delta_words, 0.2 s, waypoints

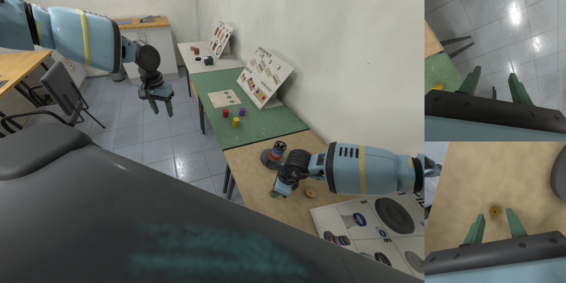R 262 588 228, 0 100 0, 48 0 88, 42. L -198 369 463, 0 100 0, -96 0 28, 55. Camera 629, 0 77 64, 100 0 0

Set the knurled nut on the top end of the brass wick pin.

R down 16 near 1 tipaway 0 L right 0
